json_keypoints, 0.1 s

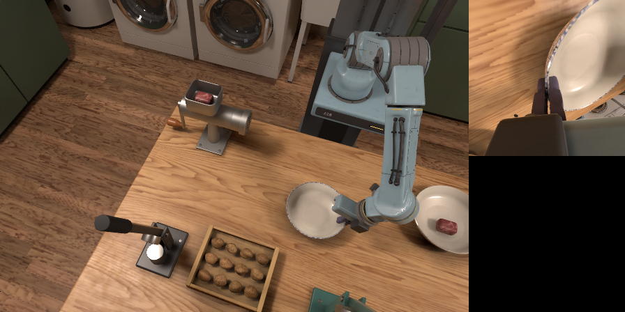R 634 74 36, 0 -38 -92, 0 -92 38, 4. Base. Camera 1078 -82 959, -49 -19 -85, -35 94 0
{"arm": {"points": [633.2, 119.5, 147.3, 633.6, 84.9, 31.8, 633.6, 62.9, 40.9]}, "base": [0.0, 0.0, 0.000]}

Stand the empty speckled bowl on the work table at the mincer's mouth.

{"arm": {"points": [633.1, 119.1, 156.5, 633.6, 83.3, 41.5, 633.5, 64.4, 49.2]}}
